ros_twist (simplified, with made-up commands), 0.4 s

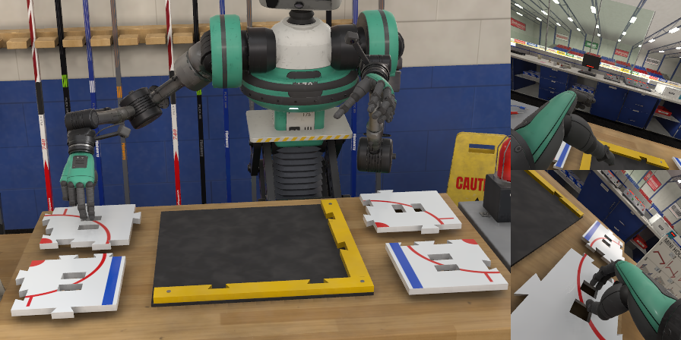R 377 -547 61, 5 -1 -100, 100 0 5, 26, tips 15 26 125, 24 68 125, 6 67 125, -10 41 66, -21 39 59. L 489 59 315, 56 -65 -50, -82 -47 -31, 96, tips 15 12 123, 21 -106 124, 4 -106 125, -13 -107 122, -28 -104 102. Base. Camera 2014 -263 785, -93 6 -36, 7 100 -2

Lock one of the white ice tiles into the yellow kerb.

right_twist: {linear: {x: -0.002, y: 0.001, z: -0.008}, angular: {x: 0.00, y: 0.00, z: 0.00}}
right_gripper: {position: 0.027}
right_thumb: {thumb_x: 0.000, thumb_y: 0.000, thumb_z: 0.000}
right_index: {index_x: 0.000, index_y: 0.000, index_z: 0.000}
right_middle: {middle_x: 0.000, middle_y: 0.000, middle_z: 0.000}
right_ring: {ring_x: 0.000, ring_y: 0.000, ring_z: 0.000}
right_little: {little_x: 0.000, little_y: 0.000, little_z: 0.000}
left_twist: {linear: {x: 0.000, y: 0.000, z: 0.000}, angular: {x: 0.00, y: 0.00, z: 0.00}}
left_gripper: {position: 0.096}
left_thumb: {thumb_x: 0.000, thumb_y: 0.000, thumb_z: 0.000}
left_index: {index_x: 0.000, index_y: 0.000, index_z: 0.000}
left_middle: {middle_x: 0.000, middle_y: 0.000, middle_z: 0.000}
left_ring: {ring_x: 0.000, ring_y: 0.000, ring_z: 0.000}
left_little: {little_x: 0.000, little_y: 0.000, little_z: 0.000}
cmd_vel: {linear: {x: 0.000, y: 0.000}, angular: {z: 0.000}}
